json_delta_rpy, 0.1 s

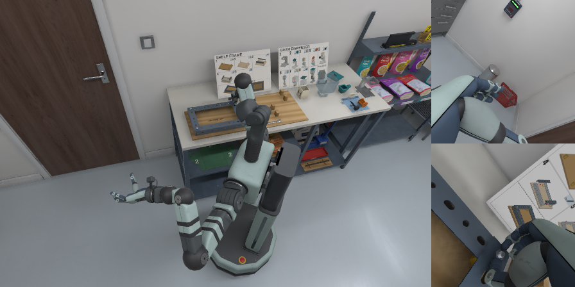R 327 -573 883, -1 0 -100, 63 -78 -1, 10, tips 15 24 90, 14 55 92, 5 36 62, -8 34 55. L 463 395 1182, 93 -38 -5, -34 -88 34, 81, tips 13 10 103, 18 -89 104, 3 -89 105, -11 -90 102. Base. Camera -39 751 2081, 22 -60 -77, -92 -39 4

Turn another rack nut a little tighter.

{"right": {"position": {"x": 0.0, "y": 0.2, "z": -1.1}}}
